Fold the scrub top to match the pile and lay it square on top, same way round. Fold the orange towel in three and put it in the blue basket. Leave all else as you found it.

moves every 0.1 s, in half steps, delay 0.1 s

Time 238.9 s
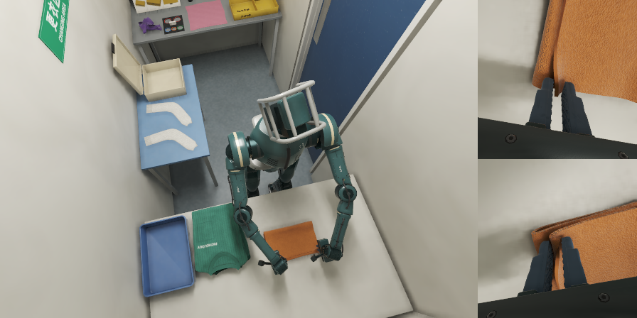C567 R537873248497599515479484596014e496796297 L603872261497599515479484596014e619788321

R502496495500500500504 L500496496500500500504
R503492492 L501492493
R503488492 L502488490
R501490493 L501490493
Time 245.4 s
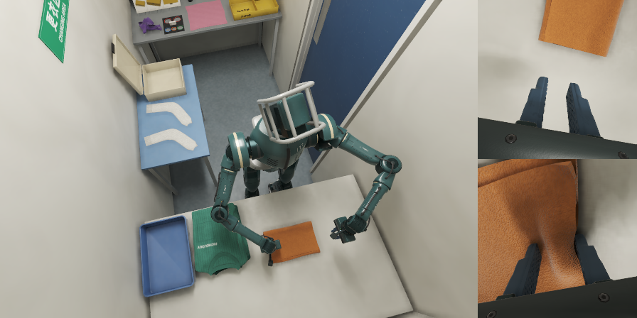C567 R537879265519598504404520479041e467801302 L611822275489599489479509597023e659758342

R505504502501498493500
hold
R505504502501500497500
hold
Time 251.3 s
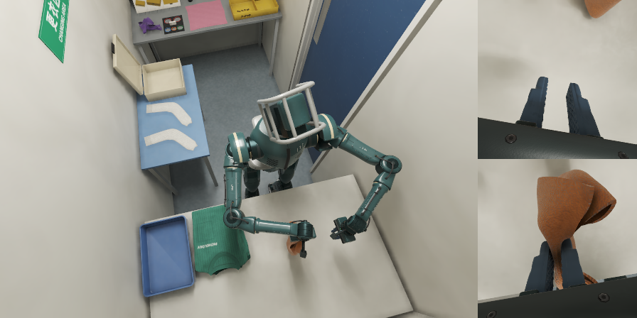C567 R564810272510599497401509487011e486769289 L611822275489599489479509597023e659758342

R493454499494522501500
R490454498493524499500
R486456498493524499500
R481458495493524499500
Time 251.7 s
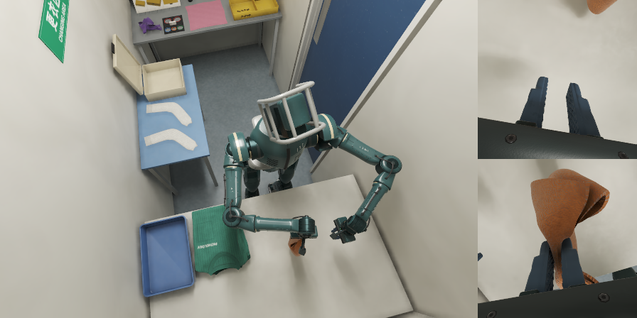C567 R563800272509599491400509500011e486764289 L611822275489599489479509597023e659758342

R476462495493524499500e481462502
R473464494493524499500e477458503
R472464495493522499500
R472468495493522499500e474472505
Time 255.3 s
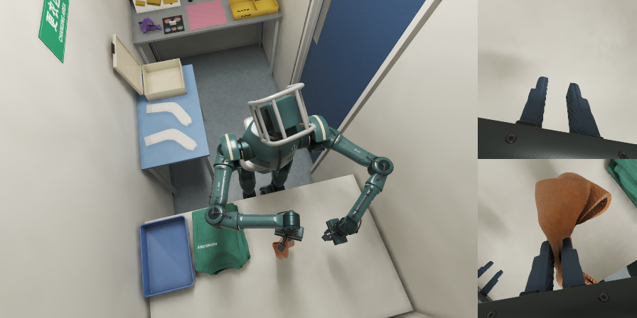C567 R543787268506598480404511525010e467753288 L600822273489599489479509597023e648758340

B499465500
B499466500
B499469500
B499473500
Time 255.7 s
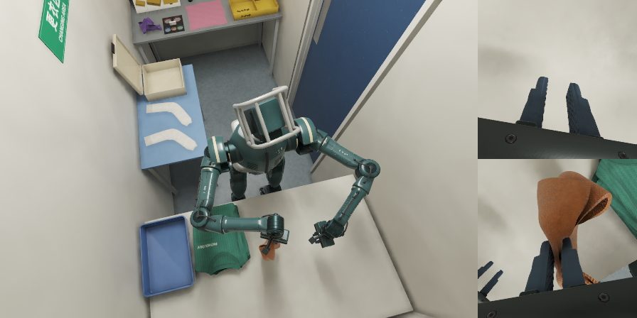C567 R529787265506598480404511525010e453753285 L585822270489599489479509597023e634758337

B499478500
B499484500
B500491500
hold
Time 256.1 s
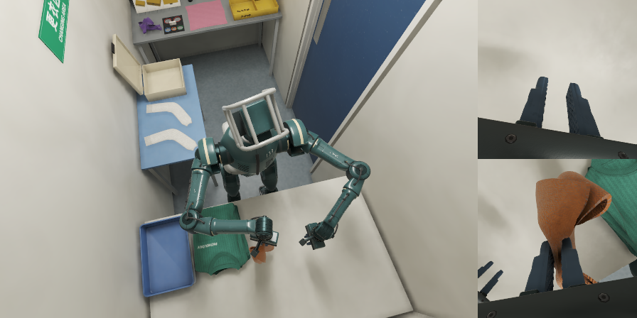C567 R519787264507598480404512525010e443753283 L575822268489599489479509597023e624758336

hold
hold
hold
hold
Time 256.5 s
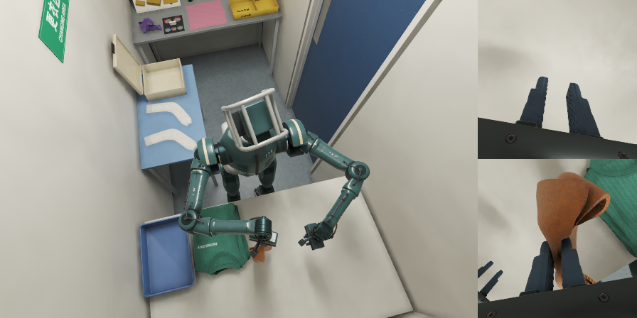C567 R519787263506598480404511525010e443753283 L575822268489599489479509597023e623758335

hold
hold
hold
hold
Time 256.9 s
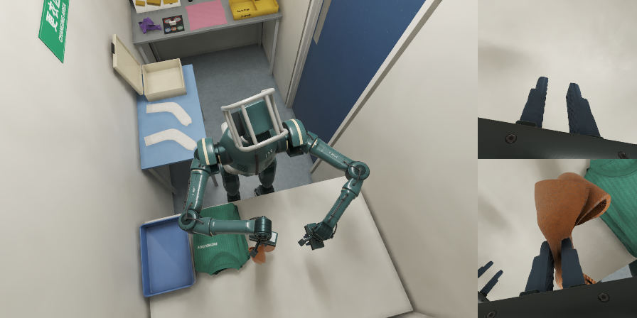C567 R519787263506598480404511525010e443753283 L575822268489599489479509597023e623758335

R495498498500502500500
R473490492499510498500
R447478484498520496500
R432474480498524495500
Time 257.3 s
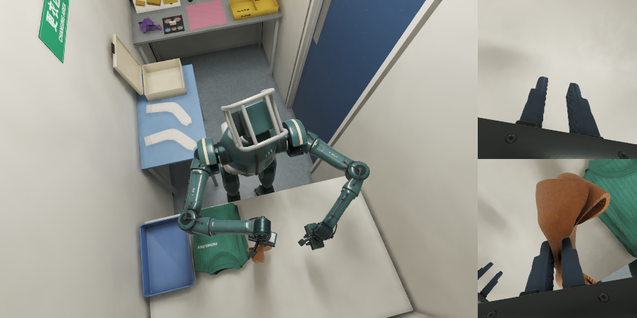C567 R517787263506598480405512527010e441753283 L575823268489599489479509597023e623758335

R429476479500524496500e438474519
R431478478500524496500e439474520
R431480478498526496500e444484521
R428486480498524496500
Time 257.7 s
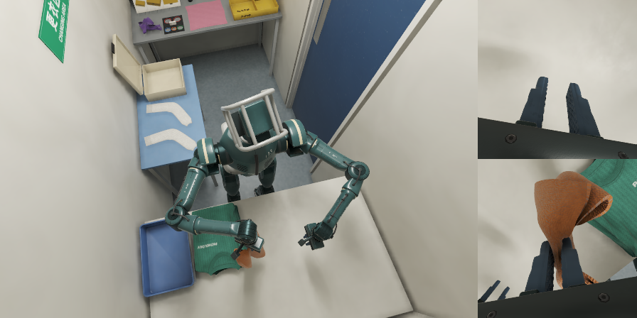C567 R502782258506597478411515543010e428749287 L575822268489599489479509597023e623758335

R426490480498524496500
R428494480500524496500
R428498480500522496500
R426500480500522496500
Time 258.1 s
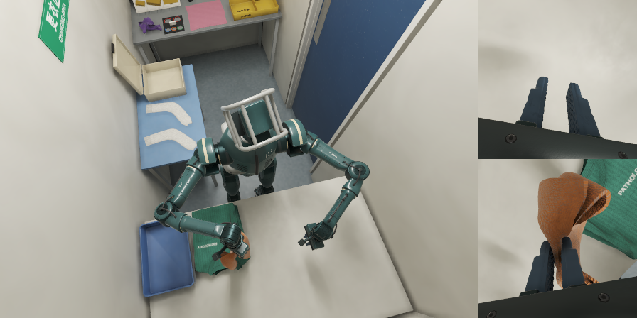C567 R487779254505597476420518557010e417749291 L575822268489599489479509597023e623758335

R423500479498522496500
R423500479498520496500
R423500479498520496500
R421498480499522494500
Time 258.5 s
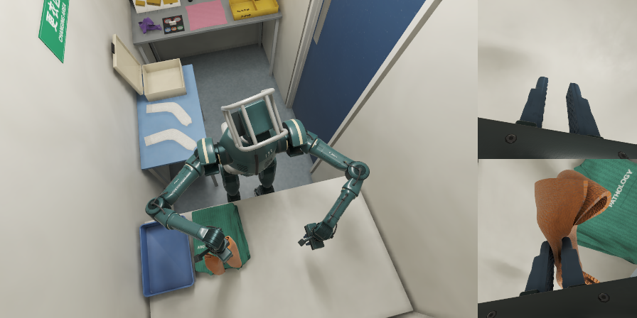C567 R471779250505597475429521567010e406752297 L575822268489599489479509597023e623758335

R421498480499522494500
R421500480500520496500
R421500480498520496500
R422500482498522496500
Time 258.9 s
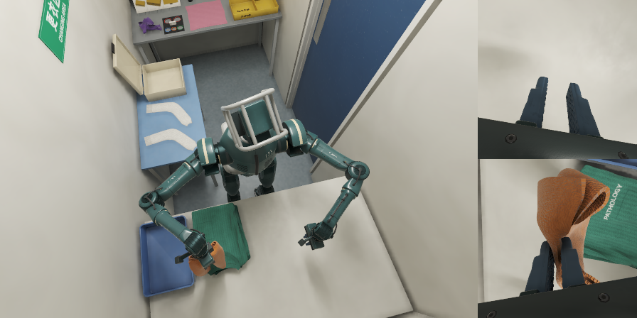C567 R455779245505597474440524577010e398754304 L575822268489599489479509597023e623758335

R422500482500522496500
R423500479500520496500
R423500479500520496500
R423500479498518496500
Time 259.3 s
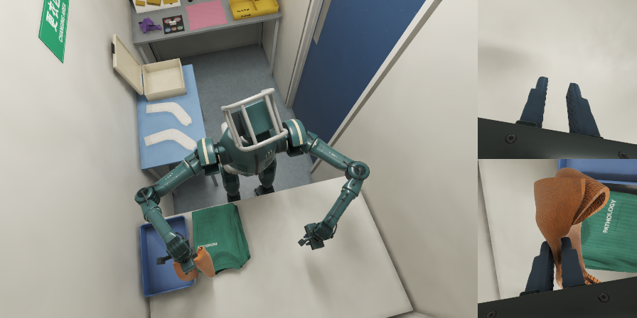C567 R439779241505596474453525584010e392756310 L575822268489599489479509597023e623758335

R423500479498514496500
R423502479499512498500e488498516
R425504479501514497500e489496516
R425506479501514497500
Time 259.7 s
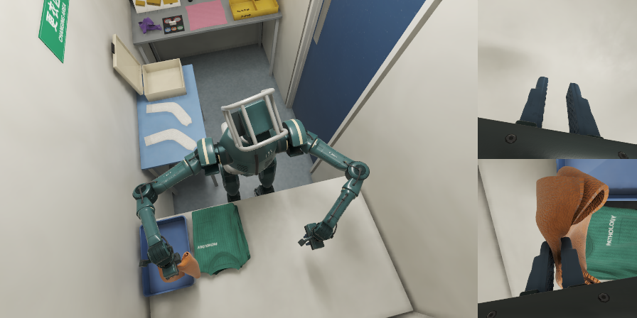C567 R423780237504596473462527589010e389756314 L575822268489599489479509597023e623758335

R425508479501514497500
R423508479499514498500
R423506479498514496500
R425508479500514496500
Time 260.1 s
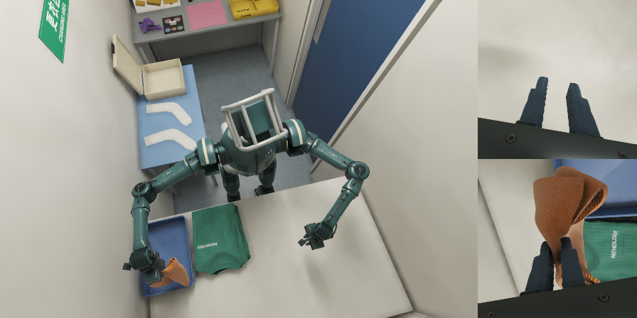C567 R407781232504596473471527592010e388756315 L575822268489599489479509597023e623758335

R430508481501512497500
R455504487500508500500
hold
hold
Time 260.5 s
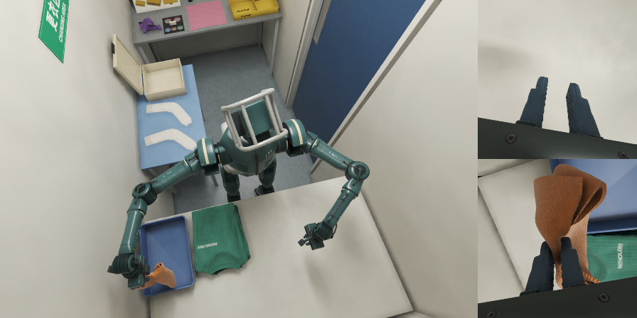C567 R393783229504596473478527594010e388756314 L575822268489599489479509597023e623758335

hold
R500500500
hold
hold
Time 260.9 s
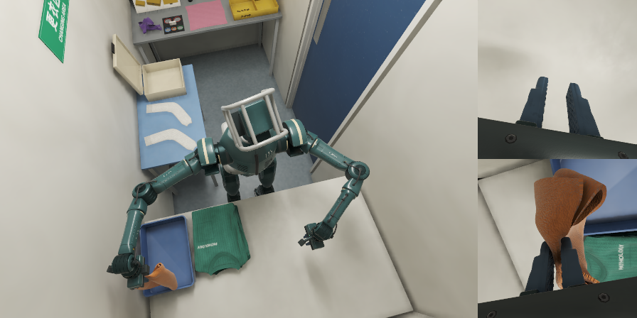C567 R393783229503596473478527594010e388756314 L575822268489599489479509597023e623758335

hold
hold
hold
hold
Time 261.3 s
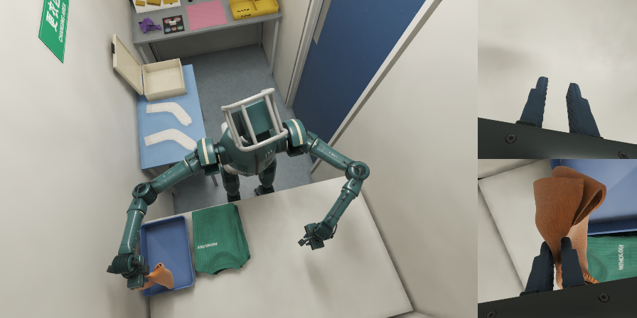C567 R393783229503596473479527594010e388756314 L575822268489599489479509597023e623758335

hold
hold
hold
hold
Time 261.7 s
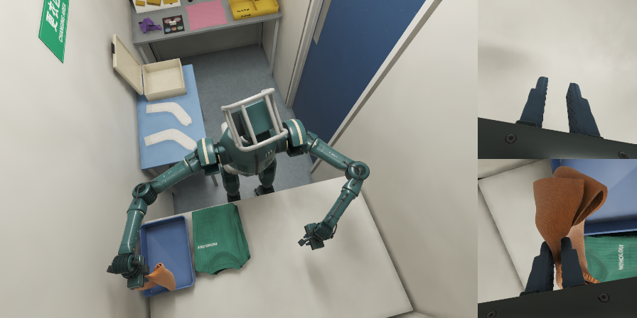C567 R393783229503596473479527594010e388756314 L575822268489599489479509597023e623758335

hold
hold
hold
hold
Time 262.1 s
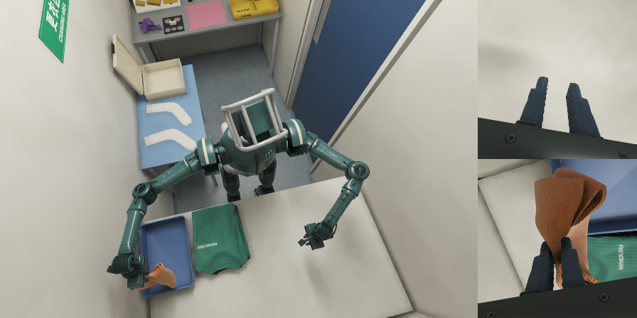C567 R393783229503596473479527594010e388756314 L575822268489599489479509597023e623758335

hold
hold
hold
hold
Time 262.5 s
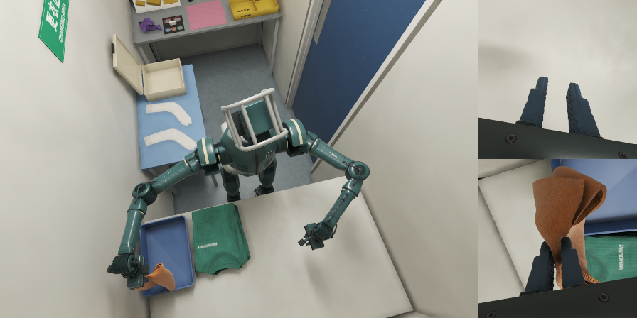C567 R393783229503596473479527594010e388756314 L575822268489599489479509597023e623758335

hold
hold
hold
hold
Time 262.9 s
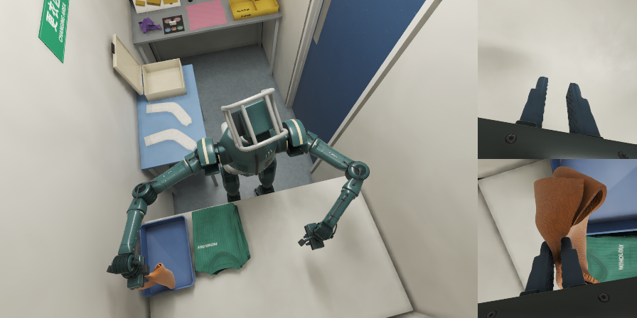C567 R393783229503596473479527594010e388756314 L575822268489599489479509597023e623758335

hold
hold
hold
hold
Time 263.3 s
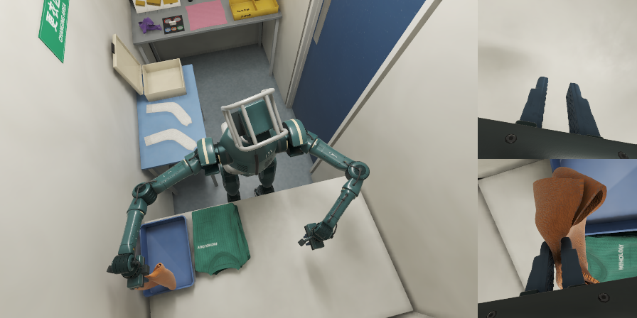C567 R393783229503596473479527594010e388756314 L575822268489599489479509597023e623758335

hold
hold
hold
hold
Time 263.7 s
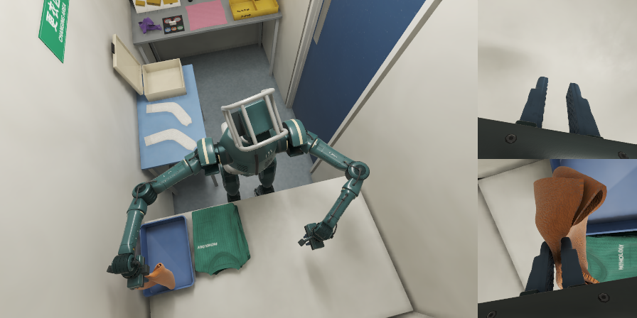C567 R393783229503596473479527594010e388756314 L575822268489599489479509597023e623758335

hold
hold
hold
hold
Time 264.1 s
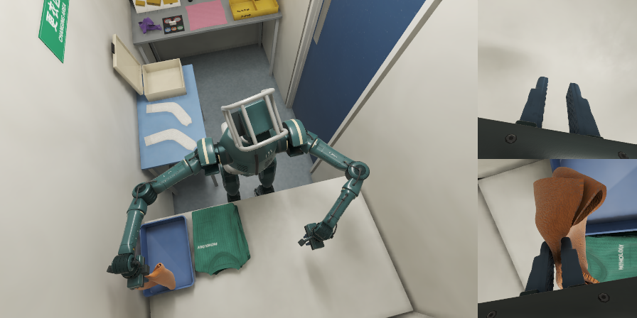C567 R393783229503596473479527594010e388756314 L575822268489599489479509597023e623758335

R496522491501502497500
R493544484503502497500
R492556482
R494554485504500498500
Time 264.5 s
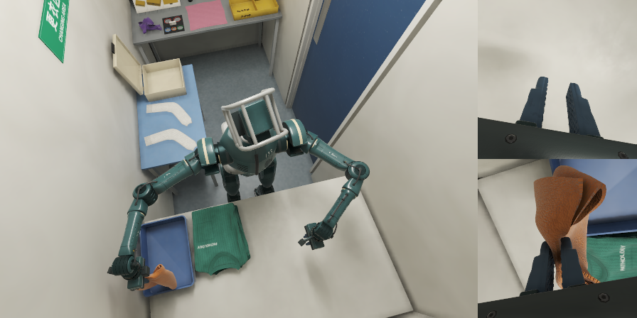C567 R392787227504596474479527594010e389757313 L575822268489599489479509597023e623758335

R497554493
R498554496
R497556499
R498556501
